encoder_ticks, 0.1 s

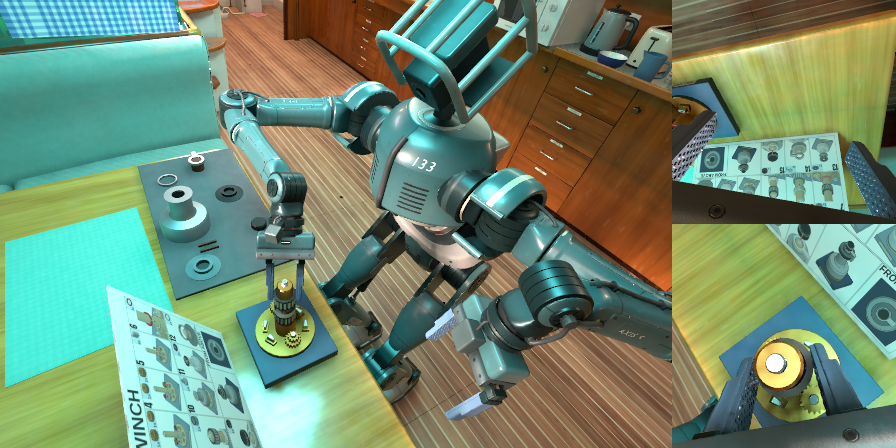R joints 94 26 -93 114 -107 57 35, 427 56 165, 29 50 -82, 87 -50 1, 44. L joints 93 100 -66 131 107 -90 4, 317 358 253, 29 -18 -94, 50 86 -1, 110. Torso joints 279. Base. Camera 630 449 772, -45 -57 -68, -83 55 9
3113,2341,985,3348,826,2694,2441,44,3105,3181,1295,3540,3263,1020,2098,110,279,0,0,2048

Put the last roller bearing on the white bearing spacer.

3096,2341,974,3348,801,2685,2446,34,3105,3181,1295,3540,3263,1020,2098,110,279,0,0,2048
